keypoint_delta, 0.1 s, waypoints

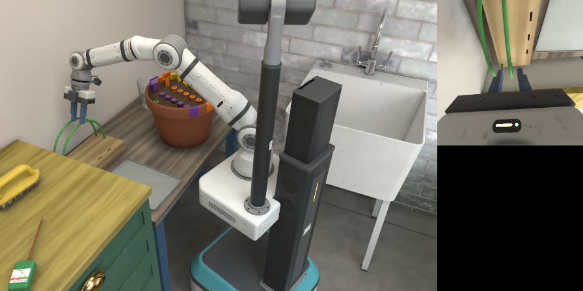R -535 824 1236, -16 93 -34, 91 1 -41, 31. Base. Camera 1046, 1 61 79, 100 -1 0

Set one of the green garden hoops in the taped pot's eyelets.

R500518499500501501499501500 B500500501
